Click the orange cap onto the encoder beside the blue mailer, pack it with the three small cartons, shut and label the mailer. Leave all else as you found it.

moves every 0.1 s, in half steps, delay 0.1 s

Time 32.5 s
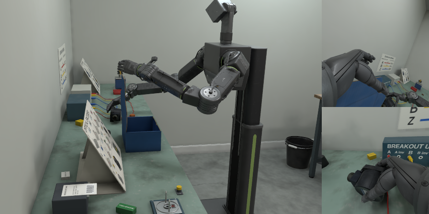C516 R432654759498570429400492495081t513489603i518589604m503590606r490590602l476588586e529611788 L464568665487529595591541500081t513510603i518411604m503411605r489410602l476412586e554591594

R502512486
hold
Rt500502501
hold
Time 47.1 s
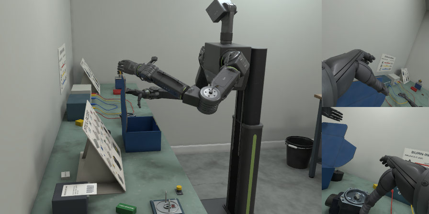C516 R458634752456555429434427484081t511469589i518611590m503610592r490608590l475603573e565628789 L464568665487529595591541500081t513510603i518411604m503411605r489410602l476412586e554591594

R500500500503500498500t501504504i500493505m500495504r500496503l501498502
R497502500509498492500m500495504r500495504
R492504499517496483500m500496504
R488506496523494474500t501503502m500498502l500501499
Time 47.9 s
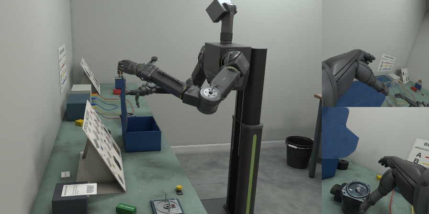C516 R455637751472574439422445469081t513474594i518604595m503605596r490605592l476601575e558619801 L464568666487529595591541500081t513510603i518411604m503411605r489410602l476412586e554591594

R482512498533494467500t500500501i500500499m501500500
R482512498532494466500m500501499
R482512498532496466500i500504498m500502499
R482512498532496466500t500498498
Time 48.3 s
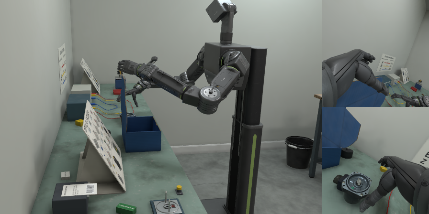C516 R453640751490588453415468458081t513475595i518603595m503604596r490605592l476601575e548610806 L464568666487529595591541500081t513510603i518411604m503411605r489410602l476412586e554591594

R483510497532494468500
R486508498529494472500
R489506498521496478500
R494502499514498488500
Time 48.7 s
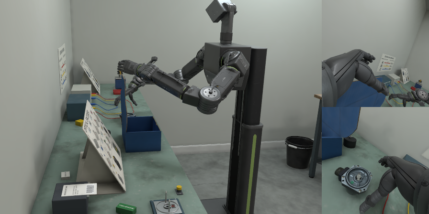C516 R450642751507595469413491452081t513474594i518604595m503604596r490605592l476601575e537606804 L464568665487529595591541500081t513510603i518411604m503411605r489410602l476412586e554591594

hold
R502498499503500498500
hold
hold
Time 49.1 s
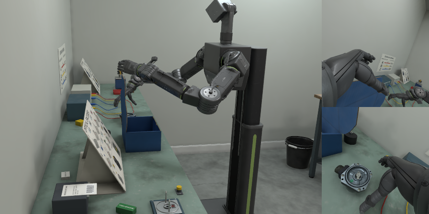C516 R450643751511596473413497451081t513474594i518604595m503604596r490605592l476601575e534604802 L464568666487529595591541500081t513510603i518411604m503411605r489410602l476412586e554591594

R509506484
R515516470
R524526454
R528532446
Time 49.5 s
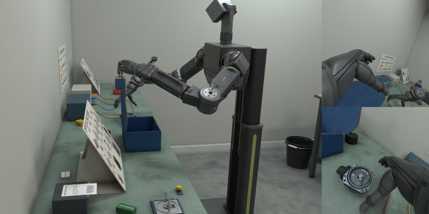C516 R451644748511596473413497451081t513474594i518604595m503604596r490605592l476601575e534605802 L464568666487529595591541500081t513510603i518411604m503411605r489410602l476412586e554591594

R526536450
R522538458
R517542471
R511542480
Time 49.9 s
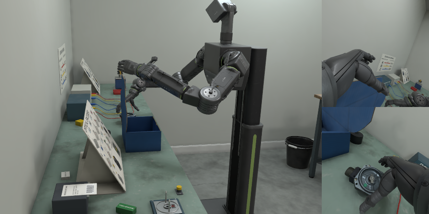C516 R455650741512596473413497452081t513474594i518604595m503604596r490605592l476601575e536609799 L464568665487529595591541500081t513510603i518411604m503411605r489410602l476412586e554591594

R506540488
R505534494
R503522498
hold
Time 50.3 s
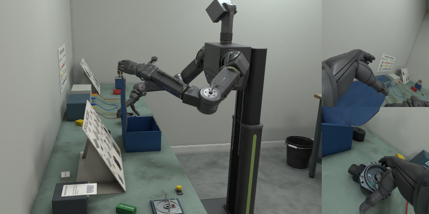C516 R455657739512596473413497452081t513474594i518604595m503604596r490605592l476601575e537611797 L464568665487529595591541500081t513510603i518411604m503411605r489410602l476412586e554591594

hold
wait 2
Rt500504503i500495504m500495504r500496503l501495505
hold
Rt500504503i500494504m500495504r500496503l500495504
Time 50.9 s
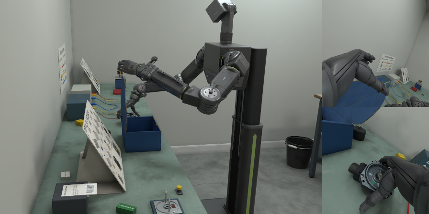C516 R455658739512596473413497451081t512475594i518603596m503604597r490605593l476600576e537612796 L464568665487529595591541500081t513510603i518411604m503411605r489410602l476412586e554591594

Ri500493504m500494503r500496503l500499500
Rt500502501i500493504m500494503r500496503l500501499
Rt500502501i500499500m500494503r500496503
R504500499500502500500t500504502m500496503r500495503
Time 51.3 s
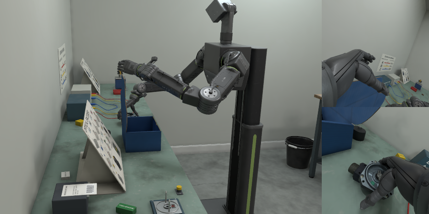C516 R455658739511596473413497452081t512479598i518597600m503596601r490599597l476596579e537612796 L464568665487529595591541500081t513510603i518411604m503411605r489410602l476412586e554591594

Rt500504502m500496502r500495503
Rt500504502m500495502r500495503
Rt500503502i500501500m500495501r499500500
Rt500503502m500496501r500501499
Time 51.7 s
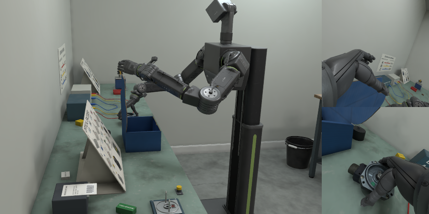C516 R455658739511596473412497452081t512483600i518597599m503591605r490595600l476597578e537612796 L464568665487529595591541500081t513510603i518411604m503411605r489410602l476412586e554591594

Rt500503502m500494500
Rt500505502
Rt500505502m500500501
Rt500507502i500496502m500498501
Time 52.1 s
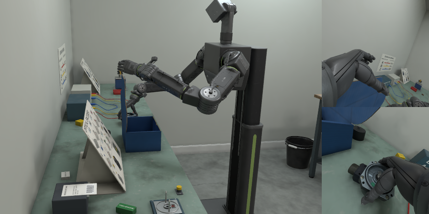C516 R456658739511596473412497452081t512487602i518598599m503587605r490596599l476597579e537612796 L464568665487529595591541500081t513510603i518411604m503411605r489410602l476412586e554591594

Rt500515504i500491504m500495501r500499501
Rt501523504i500487504m500491500r500497501l500499501
Rt501523503m500490500
Rt500521503i500489503m500489500r500496501
Rm500488500r500498501l500499501
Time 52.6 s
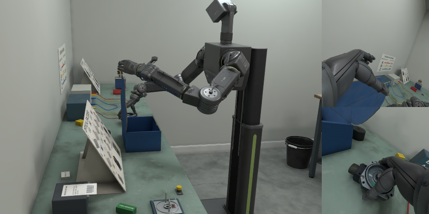C516 R456658739511596473412497452081t513495604i518593601m503587605r490593600l477596579e537612796 L464568666487529595591541500081t513510603i518411604m503411605r489410602l476412586e554591594

R502500499
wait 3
Rt499526502i499487504m501486501r500496501l500499501
Rt499528502i499486504
R500496500t499528501m500485500
R500492500r500498501
R500484500
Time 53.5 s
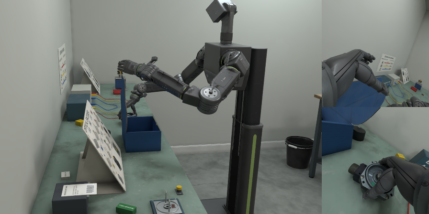C516 R456658739511596473412496452081t513495604i517592601m503587605r490592600l476596580e537612796 L464568665487529595591541500081t513510603i518411604m503411605r489410602l476412586e554591594

R502476499
R503470500
R504470499i500486504m501484500r501496501l500498501
R503474500
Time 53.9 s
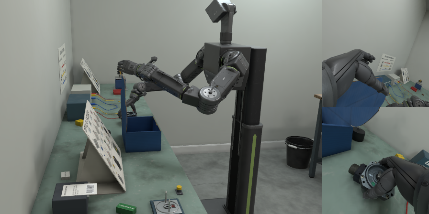C516 R455655739511596473412497452081t513496604i517592601m503587605r489593600l476596580e537611797 L464568665487529595591541500081t513510603i518411604m503411605r489410602l476412586e554591594

hold
Rt498526501r500497501l500498502
hold
hold
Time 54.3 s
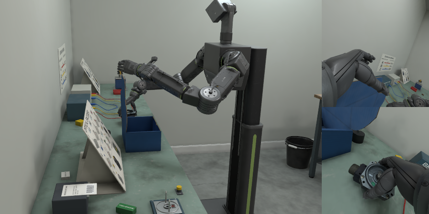C516 R455653739511596473412497452081t513496604i517592601m503587605r490592600l476594581e536611798 L464568665487529595591541500081t513510603i518411604m503411605r489410602l476412586e554591594

Rt498526501r500498501l501499500
Rm501484500l501493505
R503492500l501498501
R503470500
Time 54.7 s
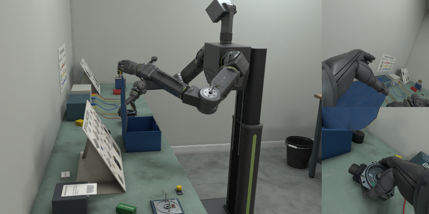C516 R455653739511596473412497452081t512495604i517592601m503587605r489592600l476594582e536611798 L464568666487529595591541500081t513510603i518411604m503411605r489410602l476412586e554591594

R503446500t497526501i501486504m501484500r500496501l502495504
R503428500
R502426499
R502444499i500486504r500490503l502496502
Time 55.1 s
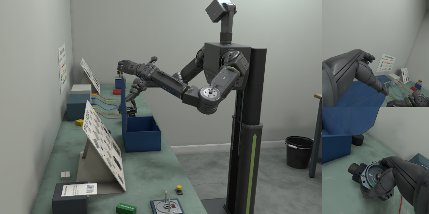C516 R455647739511596473412497452081t512495604i518592601m503587606r489591600l476593582e536609799 L464568666487529595591541500081t513510603i518411604m503411605r489410602l476412586e554591594

hold
Rl502498501
R503492500l502501500
hold
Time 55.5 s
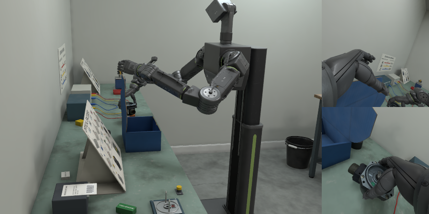C516 R455640739511596473412497452081t512495604i517592601m503586606r489590601l476592583e535607800 L464568665487529595591541500081t513510603i518411604m503411605r489410602l476412586e554591594

Rl502501499
Rl502496503 B499498500
B498491500
B496482500
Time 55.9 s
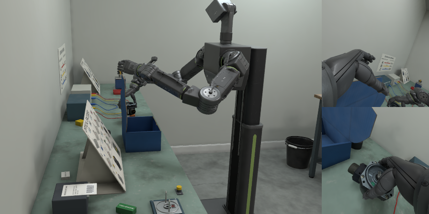C516 R455640739511596473412497452081t512495604i517592602m503586606r489590601l476594582e535607801 L464568666487529595591541500081t513510603i518411604m503411605r489410602l476412586e554591594

B493473501
B491464501
B489456500
B488449500
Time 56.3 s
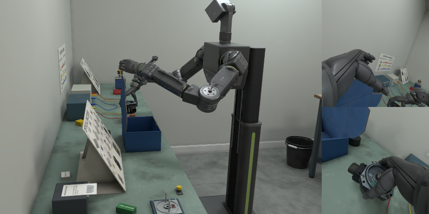C516 R456640749511596473412497452081t513495604i517592602m503586606r489590601l476593582e535607812 L465568676487529595591541500081t513510603i518411604m503411605r489410602l476412586e555591605

B486444501
Rt496527501m500484500l503498501 B485440502
B485437501
B485435501
